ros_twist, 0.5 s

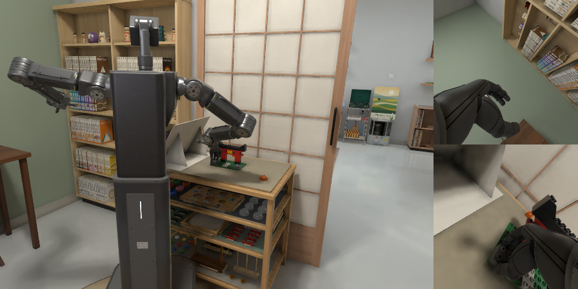R 411 -325 36, -7 4 -100, 87 -48 -8, 26, tips 12 19 104, 20 58 105, 5 58 105, -9 36 47, -18 35 43. L 441 600 345, 54 45 -71, -55 -45 -71, 41, tips 13 -12 104, 20 -66 105, 5 -66 105, -8 -33 55, -18 -33 50. Base. Camera -1232 -242 578, 97 -6 -25, -5 -100 3

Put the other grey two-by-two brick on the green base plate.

right_twist: {linear: {x: 0.000, y: 0.000, z: 0.000}, angular: {x: 0.00, y: 0.00, z: 0.00}}
right_gripper: {position: 0.034}
right_thumb: {thumb_x: -0.006, thumb_y: -0.054, thumb_z: 0.015}
right_index: {index_x: 0.002, index_y: 0.027, index_z: 0.006}
right_middle: {middle_x: 0.001, middle_y: 0.028, middle_z: 0.007}
right_ring: {ring_x: 0.000, ring_y: 0.000, ring_z: 0.000}
right_little: {little_x: 0.000, little_y: 0.000, little_z: 0.000}
left_twist: {linear: {x: 0.000, y: -0.001, z: 0.000}, angular: {x: 0.00, y: 0.00, z: 0.00}}
left_gripper: {position: 0.041}
left_thumb: {thumb_x: 0.000, thumb_y: 0.000, thumb_z: 0.000}
left_index: {index_x: 0.000, index_y: 0.000, index_z: 0.000}
left_middle: {middle_x: 0.000, middle_y: 0.000, middle_z: 0.000}
left_ring: {ring_x: 0.000, ring_y: 0.000, ring_z: 0.000}
left_little: {little_x: 0.000, little_y: 0.000, little_z: 0.000}
cmd_vel: {linear: {x: 0.000, y: 0.000}, angular: {z: 0.000}}
